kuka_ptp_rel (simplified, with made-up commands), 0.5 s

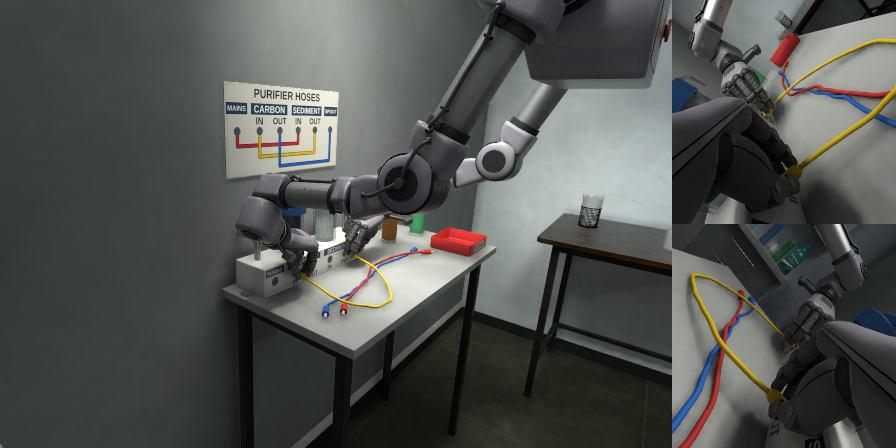R joints 20 -6 61 57 -78 -111, 480 -27 41, 21 40 -89, -13 91 38, 7, tips 14 35 124, 21 58 126, 5 56 125, -12 43 55, -28 40 51. L joints 18 8 67 61 -83 -110, 480 181 42, 23 -26 -94, 13 96 -24, 6, tips 15 -36 124, 21 -58 127, 5 -56 125, -12 -44 55, -28 -41 50. Torso joints 569. Base. Camera -128 854 421, 58 -77 -27, -79 -62 4

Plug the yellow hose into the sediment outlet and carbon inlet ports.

R: PTP_REL {A1 -2.02, A2 -0.18, A3 2.47, A4 -0.29, A5 -0.83, A6 0.53}
R: GRIP(0.0)
L: PTP_REL {A1 -1.85, A2 0.30, A3 2.19, A4 0.35, A5 -0.59, A6 0.56}
L: GRIP(0.0)
SET_base({forward 0.4, left 0.0, turn_left -0.01})
